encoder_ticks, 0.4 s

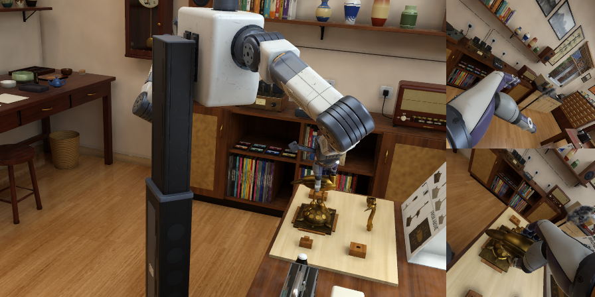R joints 6 74 -57 127 28 -20 19, 329 -203 191, 10 12 -99, 63 76 16, 45, tips 14 19 124, 21 79 125, 4 79 125, -12 78 121, -28 88 110. L joints -29 12 86 131 102 -67 43, 266 491 533, 79 -59 -14, -60 -80 -4, 96, tips 15 12 123, 21 -106 124, 4 -106 125, -13 -107 122, -28 -104 102. Torso joints 885. Base. Camera -566 -1277 782, 42 84 -34, 90 -43 6
2117,2890,1404,3494,2365,1824,2267,45,14,19,124,21,79,125,4,79,125,-12,78,121,-28,88,110,1714,2189,3023,3535,3212,1281,2539,96,15,12,123,21,-106,124,4,-106,125,-13,-107,122,-28,-104,102,885,0,0,2048

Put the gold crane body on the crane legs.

2461,2886,1122,3434,2943,1826,1676,30,16,49,115,21,62,122,4,70,123,-12,74,121,-28,89,110,1714,2188,3024,3535,3212,1280,2538,96,15,12,123,21,-106,124,4,-106,125,-13,-107,122,-28,-104,102,885,0,0,2048
